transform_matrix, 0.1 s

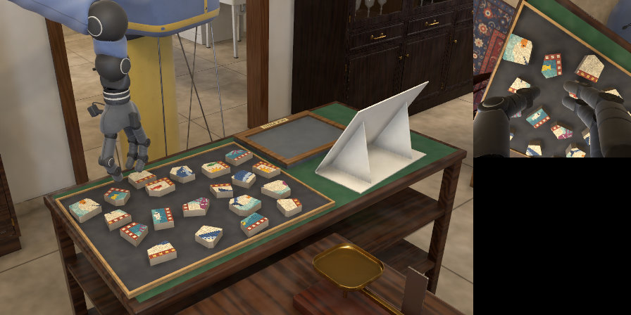R 553 -776 107, -1 0 -100, -12 99 0, 39, tips 0 -32 177, 15 30 178, -15 30 178. Camera 1422 -1536 710, -51 73 -46, 82 57 -2
matrix: -0.992 -0.123 -0.008 0.553 -0.123 0.992 -0.004 -0.776 0.008 -0.003 -1.000 0.107; gripper: 0.039; thumb: 0.000 -0.032 0.177; index: 0.015 0.030 0.178; middle: -0.015 0.030 0.178

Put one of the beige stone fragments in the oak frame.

matrix: -0.992 -0.122 -0.006 0.550 -0.122 0.992 -0.003 -0.777 0.006 -0.002 -1.000 0.102; gripper: 0.040
